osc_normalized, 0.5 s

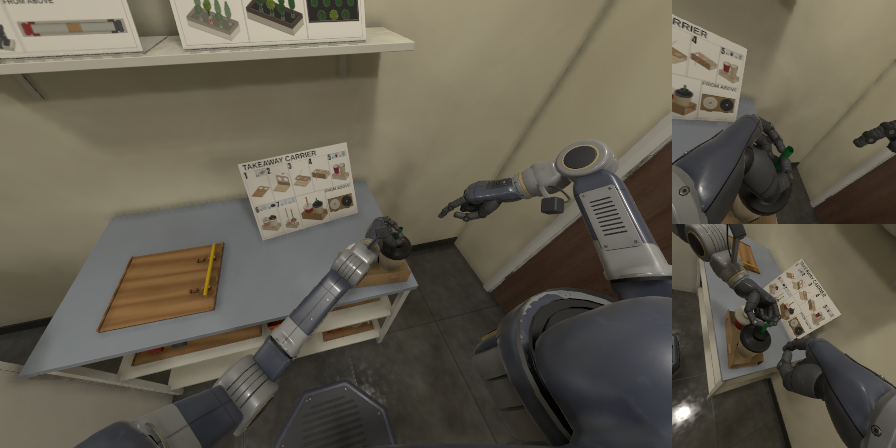R 409 -451 283, 0 0 -100, 72 69 0, 0, tips 33 78 95, 29 110 122, 6 40 64, -10 37 59, -22 37 55. L 469 -308 208, 2 -91 -42, -100 0 -4, 1, tips 18 -35 106, 19 -58 107, 6 -44 66, -10 -42 58, -21 -40 53. Base. Camera 109 -22 720, 64 -16 -75, -24 -97 0

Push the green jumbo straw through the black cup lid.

[0.000, 0.000, 0.000, 0.000, 0.000, 0.000, 1.00, 0.000, 0.000, 0.000, 0.000, 0.000, 0.000, 0.000, 0.000, 0.000, 0.000, 0.000, 0.000, 0.000, 0.000, 0.000, -0.004, 0.003, -0.101, 0.000, 0.000, 0.000, 1.00, 0.000, 0.011, 0.005, -0.003, -0.009, 0.005, 0.000, 0.000, 0.000, 0.000, 0.000, 0.000, 0.000, 0.000, 0.000, 0.000, 0.000, 0.000]
